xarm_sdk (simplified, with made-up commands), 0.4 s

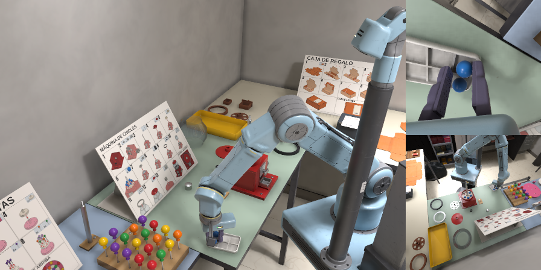R 169 489 26, -1 1 -100, 17 98 0, 28. Base. Camera -616 843 918, 80 -33 -50, -38 -92 0
arm.set_servo_cartesian([169.4, 488.6, 26.0, 179.8, -0.6, 170.0])
arm.set_gripper_position(332)
base.move(0.0, 0.0, 0.0)

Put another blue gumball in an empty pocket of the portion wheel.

arm.set_servo_cartesian([169.8, 488.2, 24.4, 179.8, -0.6, 170.0])
